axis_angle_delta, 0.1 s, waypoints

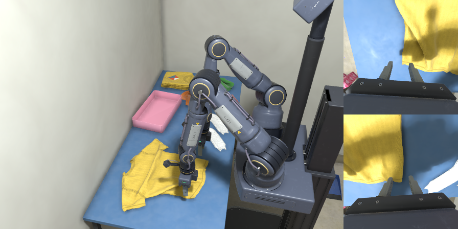R 352 -80 83, 0 1 -100, 0 -100 -1, 44. L 365 177 82, 0 0 -100, 0 -100 0, 45. Base. Camera 163 1032 1159, 23 -76 -60, -96 -27 -3

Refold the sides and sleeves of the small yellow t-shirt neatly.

right position: -0.7 -0.3 -3.3; rotation: -0.04 -0.17 -0.98 0.5
left position: -0.8 -0.2 -3.2; rotation: -0.56 -0.82 -0.11 0.1
base: 0.0 0.0 0.0
